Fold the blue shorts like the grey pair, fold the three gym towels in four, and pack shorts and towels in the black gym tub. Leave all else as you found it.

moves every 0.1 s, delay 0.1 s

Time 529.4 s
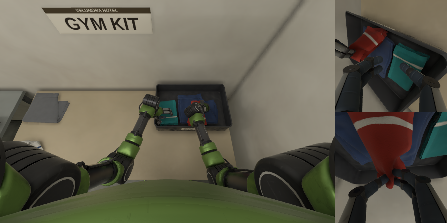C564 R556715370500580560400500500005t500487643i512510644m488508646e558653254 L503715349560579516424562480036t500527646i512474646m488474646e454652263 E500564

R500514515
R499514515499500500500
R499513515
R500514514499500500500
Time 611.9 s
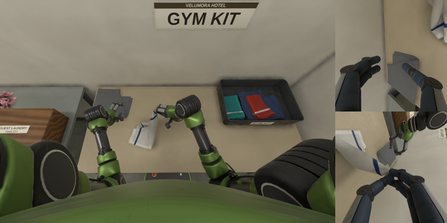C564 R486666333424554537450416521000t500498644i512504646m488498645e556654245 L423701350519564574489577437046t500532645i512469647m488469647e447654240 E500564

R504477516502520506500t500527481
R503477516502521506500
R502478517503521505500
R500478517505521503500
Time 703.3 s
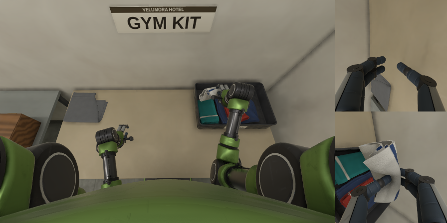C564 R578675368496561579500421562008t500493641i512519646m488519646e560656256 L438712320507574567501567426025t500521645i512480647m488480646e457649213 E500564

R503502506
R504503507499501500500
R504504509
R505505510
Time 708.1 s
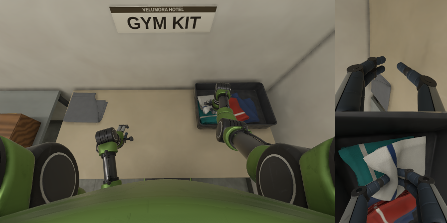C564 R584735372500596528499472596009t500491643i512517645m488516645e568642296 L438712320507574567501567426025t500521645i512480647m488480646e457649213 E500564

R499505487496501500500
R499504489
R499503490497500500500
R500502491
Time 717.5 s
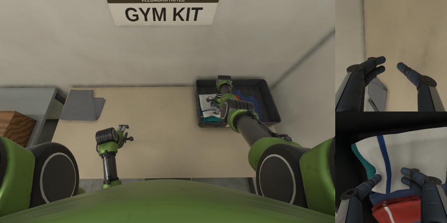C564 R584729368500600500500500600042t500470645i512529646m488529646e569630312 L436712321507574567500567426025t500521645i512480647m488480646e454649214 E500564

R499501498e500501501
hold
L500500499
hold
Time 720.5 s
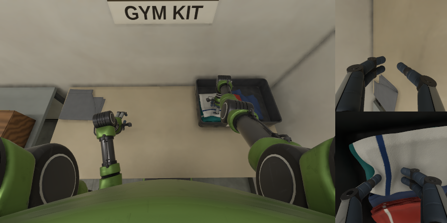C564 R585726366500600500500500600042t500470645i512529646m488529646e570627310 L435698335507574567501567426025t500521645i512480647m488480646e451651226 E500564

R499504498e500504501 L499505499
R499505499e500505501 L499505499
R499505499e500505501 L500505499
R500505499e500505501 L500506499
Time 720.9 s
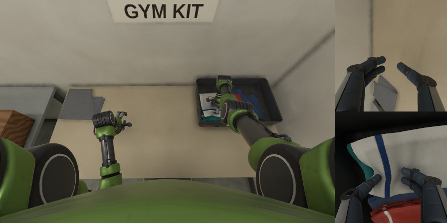C564 R585727361500600500499500600042t500470645i512529646m488529646e570628305 L435699329507574567501567426025t500521645i512480647m488480646e451652221 E500564

R500504499e500504501 L500505499
R500504498e500503502 L500505499
R500504498e500503502 L500504499
R500504498t500499500e500502502 L500504499
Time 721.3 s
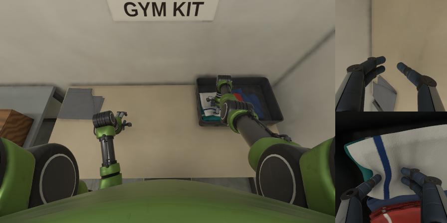C564 R582727364500600500500500600042t500470645i512529646m488529646e567628308 L433699333507574567501567426025t500521645i512480647m488480646e448652224 E500564

R500503499e500502502 L500503499
R500502499i500500501
L500501500
hold
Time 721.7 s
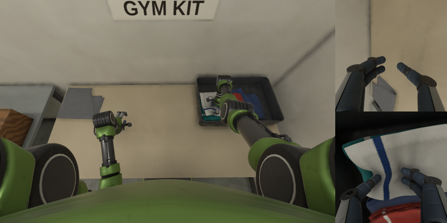C564 R582727364500600500500500600042t500470645i512529646m488529646e567628308 L433699333507574567501567426025t500521645i512480647m488480646e448652224 E500564

hold
Rt500500501m500501501
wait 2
R500499499i500501500
hold
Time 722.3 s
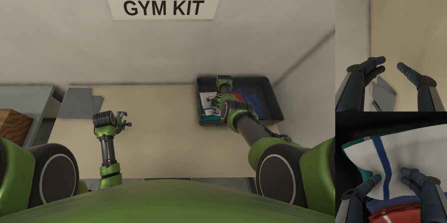C564 R582726364500600500500500600041t500470646i512528647m488528647e567628308 L433699333507574567501567426025t500521645i512480647m488480646e448652225 E500564

hold
Ri500502500m500502500
hold
Rt500492499i500510500m500511500
Rt500487499i500515500m500516500
Rt500486499i500516500m500516500
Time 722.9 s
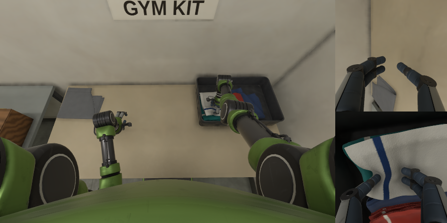C564 R582726364500600500500500600049t500466646i512532646m488532647e567628308 L433699333507574567501567426025t500521645i512480647m488480646e448652224 E500564

Rt500489499i500513500m500513499
Rt500496500i500509500
Rt500502501i500505500
Rt500504501i500502500m500502500
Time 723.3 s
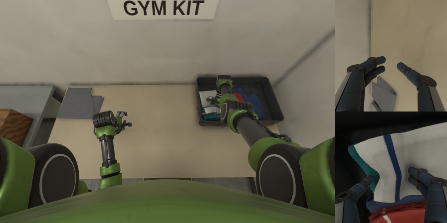C564 R582726364500600500500500600074t500455645i512545646m488546646e567628308 L433699333507574567501567426025t500521645i512480647m488480646e448652224 E500564

Rt500504500m500500501
Ri500499500m500498501
Ri500498500m500497501
Ri500497500m500496500
Ri500497500m500496500
Ri500496500m500495500
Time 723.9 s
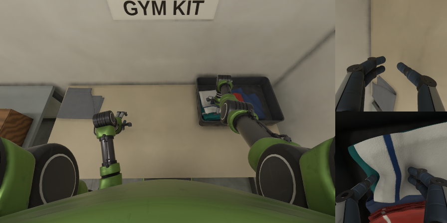C564 R582726365500600501500499600067t500459645i512543646m488543646e567628308 L433699333507574567501567426025t500521645i512480647m488480646e448652224 E500564

Rm500495500
Ri500496500m500495500
Ri500497501
Ri500497501m500496500
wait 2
R499501498502500500500i500498500
R499502497503500500500
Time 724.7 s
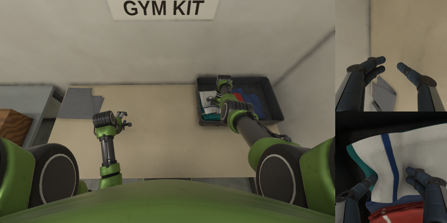C564 R582726364500600500500500600063t500459645i512539647m488539647e567628308 L433699333507574567501567426025t500521645i512480647m488480646e448652224 E500564

R499502496505500499500
R500500497505500499500
hold
hold
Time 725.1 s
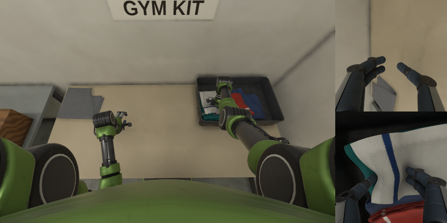C564 R582727364500600505500495600063t500459645i512539647m488539647e566633302 L433699333507574567501567426025t500521645i512480647m488480646e448652224 E500564

hold
Ri500499499
hold
Rt500504500i500495499m500495500
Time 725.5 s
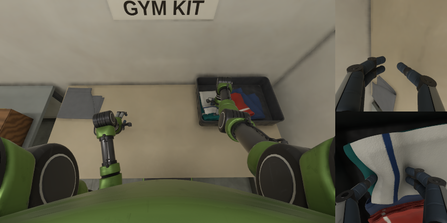C564 R582727364501600507500493600063t500459645i512539647m488539647e566634301 L433699333507574567501567426025t500521645i512480647m488480646e448652224 E500564

R499500498t500505500i500495500
Rt500505500m500495500
Rt500505500i500495500m500495500
Rt500505500i500495500m500495500
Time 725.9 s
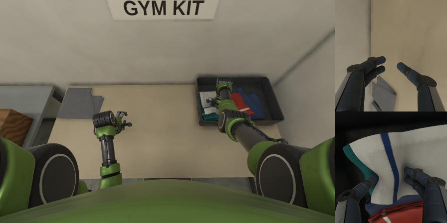C564 R582727364501600507500493600055t500464645i512536646m488536647e566634301 L433699333507574567501567426025t500521645i512480647m488480646e448652224 E500564

Rt500505500m500495500
Rt500505500i500495500m500495500
Rt500505500m500495500
Rt500505500i500495500m500495500
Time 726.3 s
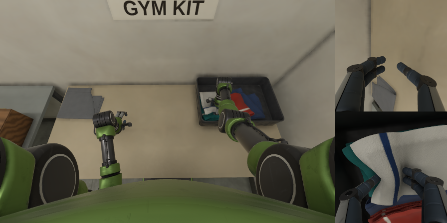C564 R582727364501600507500493600046t500469645i512532646m488533647e566634301 L433699333507574567501567426025t500521645i512480647m488480646e448652224 E500564

Rt500505500i500495500m500495500
Rt500505500m500494500
Rt500505500i500495500
Rt500505500i500495500m500494500
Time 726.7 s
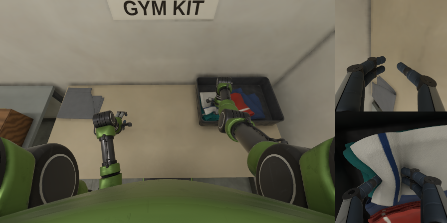C564 R582727364501600507500493600039t500474646i512529647m488529647e566634301 L433699333507574567501567426025t500521645i512480647m488480646e448652224 E500564

Rt500505500i500495500m500494500
Rt500506500i500495500m500494500
Rt500506500i500494500m500493499
Rt500506500m500493499
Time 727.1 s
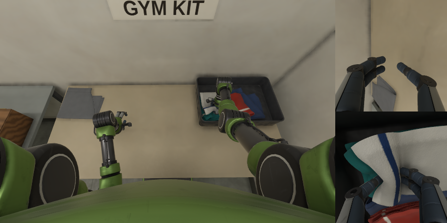C564 R582727364501600507500493600033t500477646i512527647m488527648e566634301 L433699333507574567501567426025t500521645i512480647m488480646e448652224 E500564

Rt500507499i500493499m500492499
Rt500505499i500493499
Rt500502499i500493499m500493499
Ri500493499m500498499
Ri500493499
Ri500496499
Rt500514495i500489497m500488497
Rt500526488i500480493m500479493
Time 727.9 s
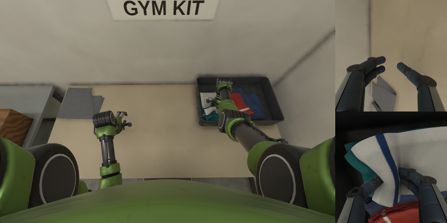C564 R582727364501600507500493600028t500479646i512524648m488524647e566634301 L433699333507574567501567426025t500521645i512480647m488480646e448652224 E500564

Rt500533482i500473489m500472489
Ri500475489m500475489
Rt500525486m500476490
hold
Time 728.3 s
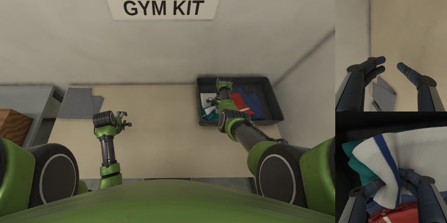C564 R582727364501600507499493600013t500488643i512518646m488518645e566634301 L433699333507574567501567426025t500521645i512480647m488480646e448652224 E500564

hold
Rt500521489i500481492m500480492
Rt500502498i500497498m500496498
Rt500479503i500515501m500515501
Rt500472503i500521501m500521501
Rt500472502i500523501m500523501
Ri500519500m500519500
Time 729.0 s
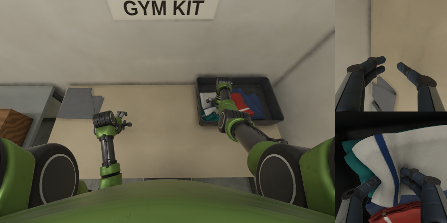C564 R582727364501600506500494600047t500467646i512531646m488531646e566634301 L433699333507574567501567426025t500521645i512480647m488480646e448652224 E500564

Rt500491499i500514499m500514499
Rt500497499i500510499m500510499
Rt500502500m500506500
Rt500504500i500503500m500502500
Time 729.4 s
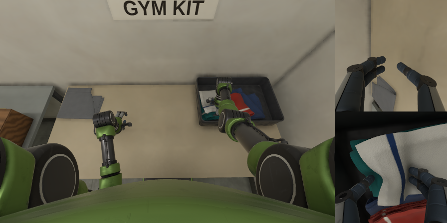C564 R582727364501600507500493600075t500455645i512546646m488547646e566634301 L433699333507574567501567426025t500521645i512480647m488480646e448652224 E500564

Ri500500501m500499501
Ri500498501m500497501
Ri500497501m500496501
Ri500496500m500495500
Ri500496500m500495500
R500497498i500495500m500495500 L500497499
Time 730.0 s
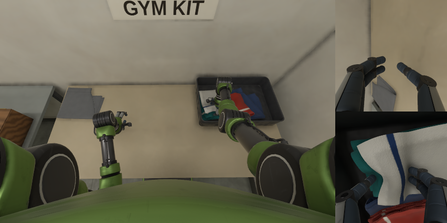C564 R582727364501600507499493600069t500458645i512545646m488545647e566634301 L433699333507574567501567426025t500521645i512480647m488480646e448652224 E500564

R500491498m500495500e501491501 L500491498e499492501
R500482498i500496500m500495500e501482501 L500482498e499483501
R500473499i500496500m500495500e500475500 L500473499e499476502
R500468499i500498500m500498500e500475499 L500469499e499474502
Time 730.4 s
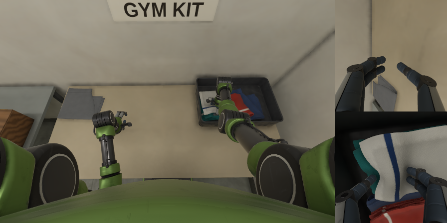C564 R584725361501600506499494600065t500458645i512541646m488540646e568635297 L435697329507574567501567426025t500521645i512480647m488480646e451652221 E500564

R500470499m500501500e500475499 L499470499e499475502
R500472499i500501500e500474501 L499473499e499475502
R500476499e501473502 L499476499e499475502
R500480499e501471505 L500481499e499475501
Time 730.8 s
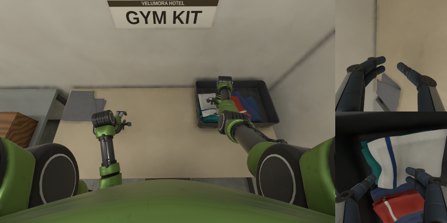C564 R583724367501600507500493600064t500458645i512540646m488540646e566635303 L433695336507574567500567426025t500521645i512480647m488480646e449651228 E500564

Re501478505 Le499482501
hold
L500499499
hold
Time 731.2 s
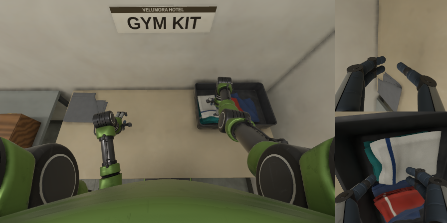C564 R586730367501600506500494600065t500458645i512540646m488540646e570637304 L437701336507574567501567426025t500521645i512480647m488480646e452654228 E500564

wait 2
R499496499502500500500
R499492498505500501500
R500487497508500501500
R501483495511500501500
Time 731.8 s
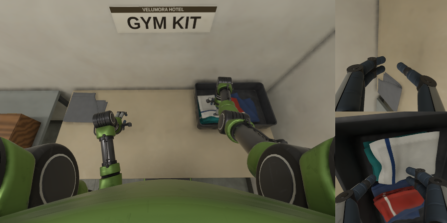C564 R586729367500600508500492600065t500458645i512540646m488540646e569638301 L437701336507574567501567426025t500521645i512480647m488480646e452654227 E500564

R501479492514500501500
R502477489516500501500
R502477487517499502500
R503479485517499502500
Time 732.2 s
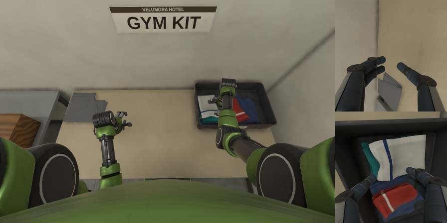C564 R587722366499597523500477597065t500458645i512540646m488540646e568647287 L437701336507574567501567426025t500521645i512480647m488480646e452654227 E500564

R503482484518499502500
R504485483518500501500
R504489481517500501500
R505492478516500501500
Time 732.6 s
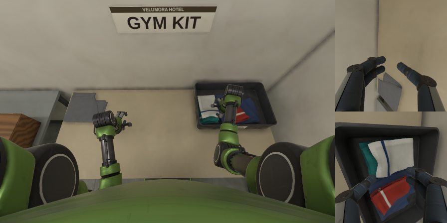C564 R588716361497590543500457590065t500458645i512540646m488540646e565653270 L437701336507574567501567426025t500521645i512480647m488480646e452654228 E500564

R507495473515499501500
R508496468514499501500
R510496461514499501500
R511496456514499501500
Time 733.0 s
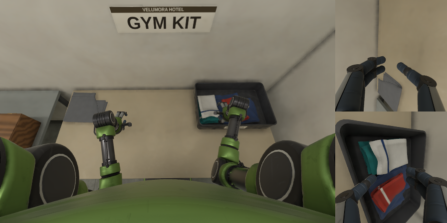C564 R590713353495581558500442581065t500458645i512540646m488540646e561656255 L437701336507574567501567426025t500521645i512480647m488480646e452654228 E500564

R513497451514499501500
R513498448514500500500
R513499449512500500500
R512500454511500500500
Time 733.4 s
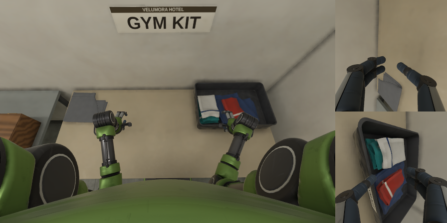C564 R594712338493570571500429570065t500458645i512540646m488540646e552656238 L437701336507574567501567426025t500521645i512480647m488480646e452654228 E500564

R510500463508500500500
R507500473506500500500
R504500484
hold
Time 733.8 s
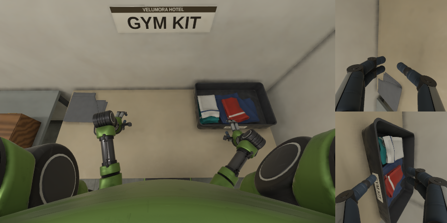C564 R598712325493562578500422562065t500458645i512540646m488540646e542653231 L437701337507574567501567426025t500521645i512480647m488480646e452654229 E500564

hold
hold
R504500503500498500500
R510499508500494500500
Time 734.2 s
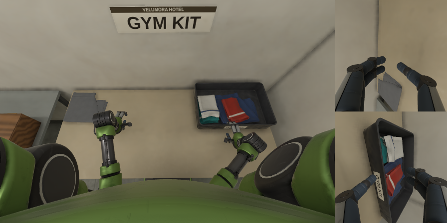C564 R598712323493561579500421562065t500458645i512540646m488540646e540653231 L437701336507574567501567426025t500521645i512480647m488480646e452654228 E500564

R518499515500490499500
R524500521499486499500
R530500526499483499500
R533500529498482499500
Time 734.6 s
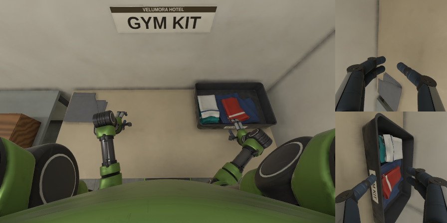C564 R604712329484562577492421561065t500458645i512540646m488540646e547655237 L437701337507574567501567426025t500521645i512480647m488480646e452654229 E500564

R534499529498481498500
R532499529498480498500
R531499528499480498500
R530501528500480499500
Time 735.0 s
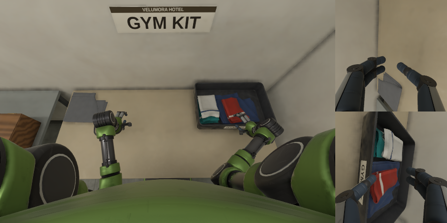C564 R615712338468564570476423559065t500458645i512540646m488540646e562656251 L437701336507574567501567426025t500521645i512480647m488480646e452654228 E500564

R530503527500480499500
R530505526500480499500
R529508526500480499500
R528511525501480499500
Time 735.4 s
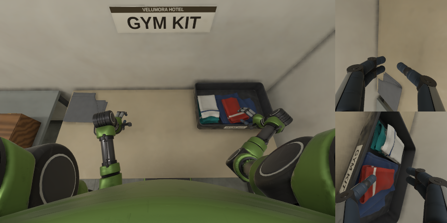C564 R625714348452564560462423551065t500458645i512540646m488540646e578652265 L437701336507574567501567426025t500521645i512480647m488480646e452654228 E500564

R526512524501481499500
R523511521501483498500
R518509516500487498500
R512507511500490499500
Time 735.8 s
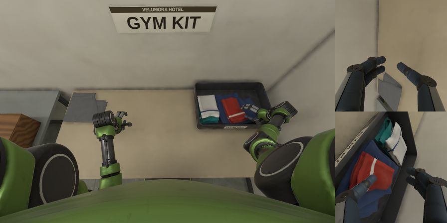C565 R631714352441563550452423541065t500458645i512540646m488540646e591638276 L434697336508574567499567426025t500521645i512480647m488480646e447650227 E500564

hold
hold
R499499499
R499499499500500499500
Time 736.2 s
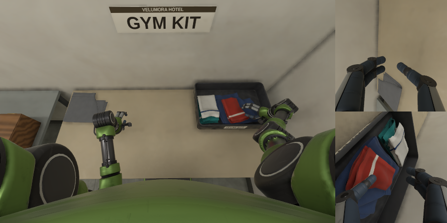C565 R633716354438563546449423538065t500458645i512540646m488540646e599631283 L434697335508574567499567426025t500521645i512480647m488480646e447650227 E500564

hold
R499498499t500496500i500504500m500504500 Lt500504500i500496500m500496500
R497496497500502500500t500488500i500513500m500513500 L499499499t500513500i500487500m500487500
R495492495499504500500t500480500i500520500m500520500 L499499498t500520500i500479500m500479500
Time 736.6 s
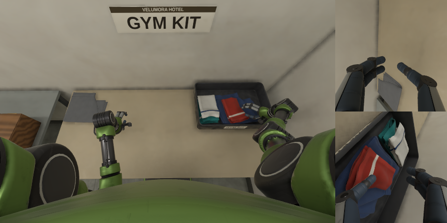C564 R636720358438564545448423537068t500457645i512542646m488542647e603635287 L437701336507574567501567426028t500523645i512478647m488478647e452654228 E500564

R491487491499506500500t500477500i500521500m500525500 L499499497t500525500i500474500m500474500
R488482488499508499500t500480501i500519501m500519501 L499499495t500527500i500472500m500472500
R484478484499511499500m500513500 L499498495t500527500i500473500m500473500
R481474482499513500500t500491500i500510500m500507500 L498497495500500501500t500525500i500478500m500474500
